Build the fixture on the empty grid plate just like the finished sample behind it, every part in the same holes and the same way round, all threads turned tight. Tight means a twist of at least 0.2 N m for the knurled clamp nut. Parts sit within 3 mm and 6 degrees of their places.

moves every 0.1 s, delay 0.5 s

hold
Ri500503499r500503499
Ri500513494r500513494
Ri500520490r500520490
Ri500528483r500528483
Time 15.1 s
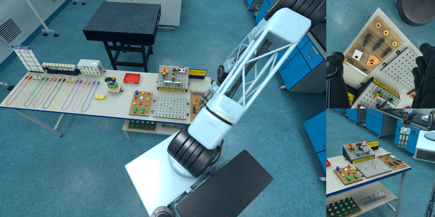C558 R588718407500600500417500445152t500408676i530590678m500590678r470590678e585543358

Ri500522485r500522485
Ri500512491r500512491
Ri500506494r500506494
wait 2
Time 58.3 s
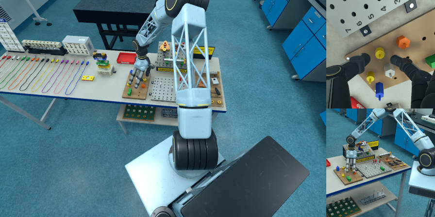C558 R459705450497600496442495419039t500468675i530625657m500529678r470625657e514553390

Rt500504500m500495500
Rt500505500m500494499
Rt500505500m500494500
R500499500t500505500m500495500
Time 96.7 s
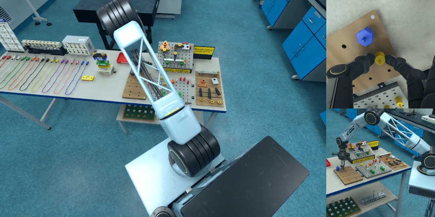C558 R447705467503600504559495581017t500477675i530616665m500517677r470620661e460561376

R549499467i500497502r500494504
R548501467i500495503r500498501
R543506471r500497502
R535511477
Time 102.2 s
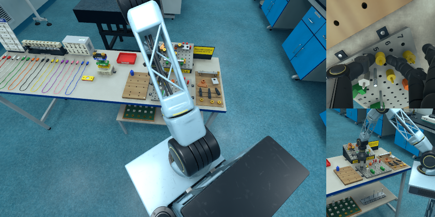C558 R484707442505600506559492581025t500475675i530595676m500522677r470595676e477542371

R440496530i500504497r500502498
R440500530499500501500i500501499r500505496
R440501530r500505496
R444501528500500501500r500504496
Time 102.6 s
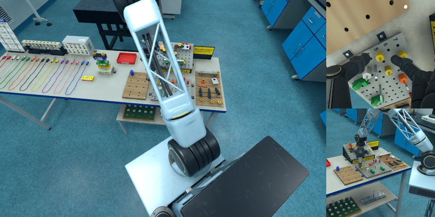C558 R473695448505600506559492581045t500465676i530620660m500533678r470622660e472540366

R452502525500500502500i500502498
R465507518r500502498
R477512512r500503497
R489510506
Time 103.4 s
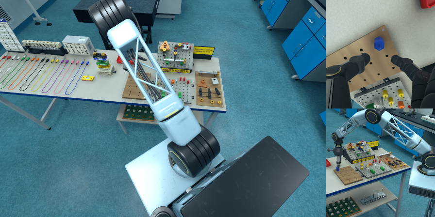C558 R433697468503600504559495581045t500465676i530623659m500533678r470622660e455561373

R500507500t500503500i500502498m500497500r500503497
R500512500500499499500t500505500m500495500
R500516500t500505500
R500513500t500505500m500495500
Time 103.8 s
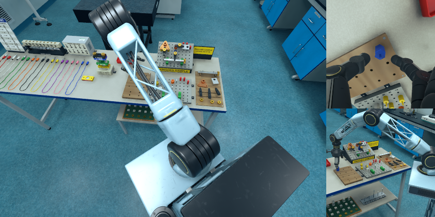C558 R432698468503600504559495581045t500465676i530623659m500533678r470621660e455562374

R500509500t500505500m500495500
R500505500t500505500m500495500
R500503500t500505500m500495500
Rt500505500m500495500
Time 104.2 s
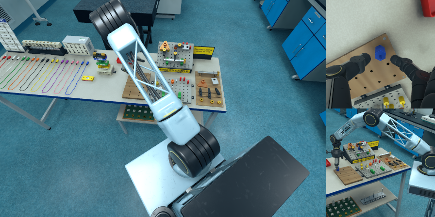C558 R432702468504600504558495581037t500469676i530622660m500529678r470620661e454565374

Rt500505500m500495500
Rt500501500m500495500
R500499500t500506498i500502498m500490497r500503497
R500496500t500513495i500498502m500480492r500499500
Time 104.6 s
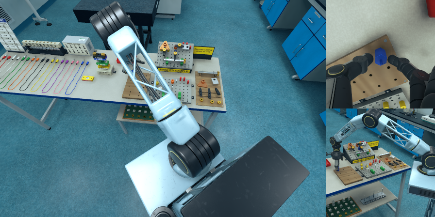C558 R432705468504600504558495581026t500474676i530622660m500524678r470620661e454566375

R500489500t500519492i500494505m500472487r500496504
R501480500i500492506r500494505
R505470498t500519492i500491506m500472487r500494504
R513463494500501500500t500519493i500493505r500494504
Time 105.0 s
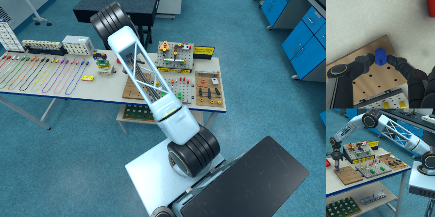C558 R432705468504600504558495581022t500476676i530622660m500521679r470620661e454566375

R529463487500504500500i500492505r500495504
R544469480500509500500i500492505r500493504
R556481475499516500500
R560491473499522500500i500494503
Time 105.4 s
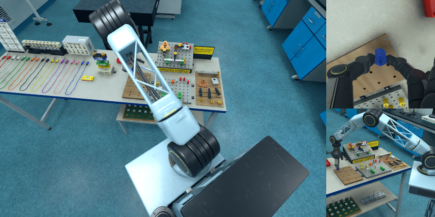C558 R433696468503600504558494581019t500478675i530612667m500520678r470612668e455562373

R561497472499526500500i500495503r500495502
R561499472500528500500i500495502r500495503
R562500472499530500500i500496502r500495503
R562500472499531499500r500495502
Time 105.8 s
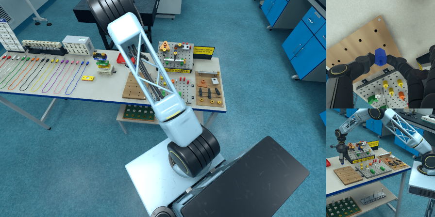C558 R451685460504600504570495571019t500478675i530604672m500520678r470604672e462547366

R562500473499530499500i500497501r500498501
R561501472499528499500
R561505473500525500500i500497501r500498501
R557512474500522500500r500498500
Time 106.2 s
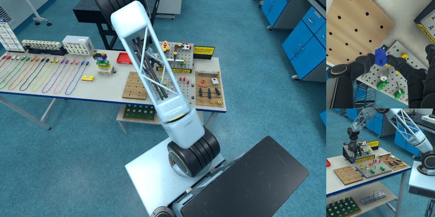C558 R473685450504600503590495543019t500478675i530598675m500520678r470600675e468538362

R546522478499515499500
R533529484499507499500r500499500
R518530492500502499500
R509525497
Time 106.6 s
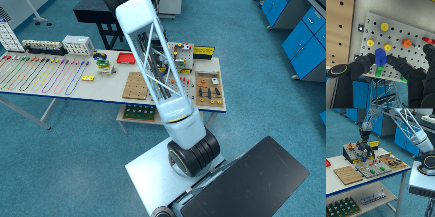C558 R501686437504600500600496500019t500478675i530595676m500520678r470596676e475533360

R502514499
hold
R500500500500500500500
R500499500
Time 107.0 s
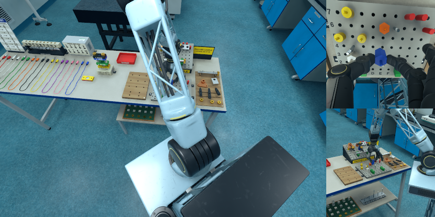C558 R512696431505600499599495490019t500478675i530595676m500520678r470595676e481535366

hold
R500500500500499500500
R500500499499498499500
R500502499499497499500
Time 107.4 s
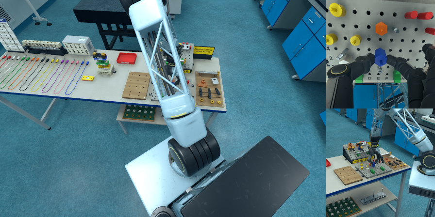C558 R513700431505600500599495490019t500478675i530595676m500520678r470595676e481537368

R499503500
R500505500
R501505500
R500505500
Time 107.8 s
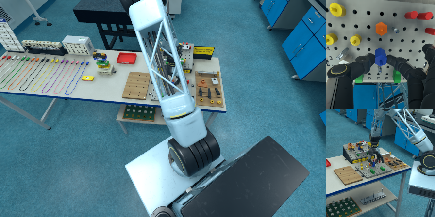C558 R513700431505600499599495491019t500478675i530595676m500520678r470595676e481538369

R500505500
R500505500
R500506500
R500504500
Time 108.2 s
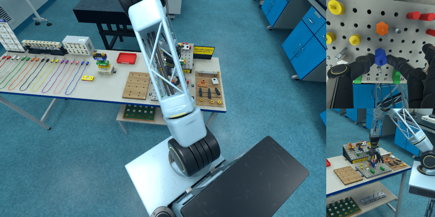C558 R513702431506600499600494493019t500478675i530595676m500520678r470595676e480539370

hold
hold
R500501499t500514495m500478491
Rt500505499m500492498
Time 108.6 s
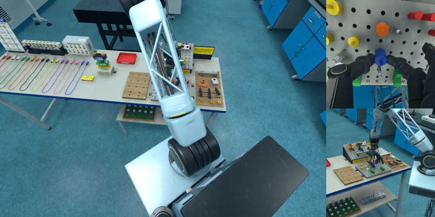C558 R513704431506600499600494493019t500478675i530595676m500520678r470595676e480540371

Rt500499500m500500501
Rm500501500
R500500500t500499500
R500498500m500500499
R500492500t500497499m500502499
R501486500t500493499i500510495m500507499r500510495
R504477501t500488500i500517491m500512500r500519489
R510470502500499500500i500517491r500520488
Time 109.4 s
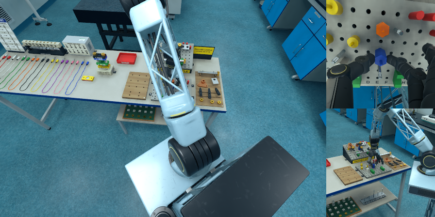C558 R513704431506600499600494493023t500476676i530595676m500522678r470595676e480540371

R523469506500491500500i500516489r500519487
R535474508500481500500i500514489m500502500r500513491
R540483510500469500500t500499500i500511491r500508494
R537491509500460500500i500507494r500504497
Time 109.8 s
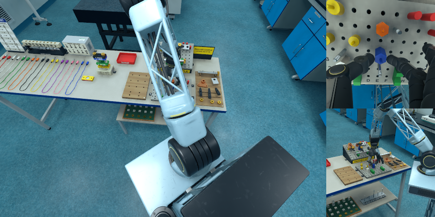C558 R513699431506600499600494493035t500470675i530603672m500528678r470603672e481537368

R533496508500455500500i500504497r500501499
R531498508500454500500r500502498
R530499507500454500500
R528500507500454500500r500503498
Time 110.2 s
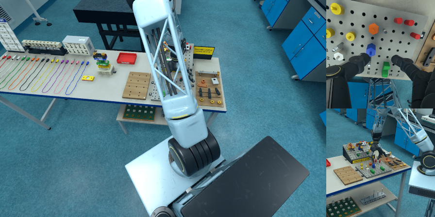C558 R523689434506600500599494510047t500464676i530619661m500534678r470622659e491531365

R527500507500454500500
R527500506500454500500r500502498
R528500506500454501500
R528500507500454501500
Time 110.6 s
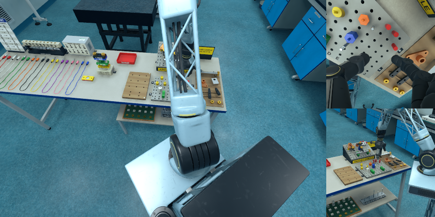C558 R536688437505600503574494567047t500464676i530625656m500534678r470623659e509528367

R529501507500454500500
R530502508500453500500
R532504508499452500500
R535508509499452500500
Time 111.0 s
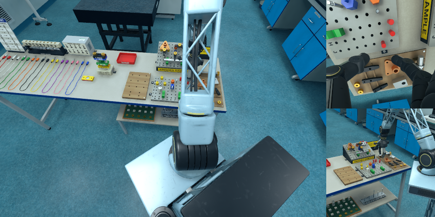C558 R549688440501600505510494599047t500464676i530625657m500534678r470625657e528528367

R535516509500459500500
R533524508500471501500
R525529506500484501500
R515529504
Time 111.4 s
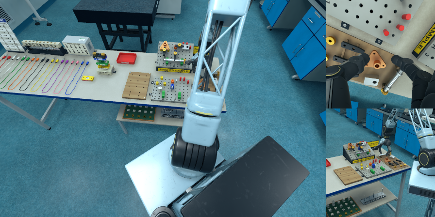C558 R561688444498600504446495584047t500464676i530625657m500534678r470625657e546531367

R505521501501499499500
R501510499
hold
R500500500
